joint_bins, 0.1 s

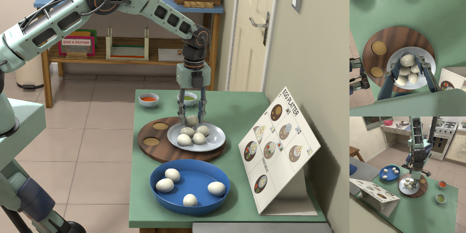R joints -32 52 18 74 -17 55 -68, 484 415 69, 2 2 -100, 85 52 3, 48. Torso joints 262. Camera 764 -946 819, -21 85 -48, 96 26 5

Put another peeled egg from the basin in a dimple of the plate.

128 130 128 129 128 126 128 87 128
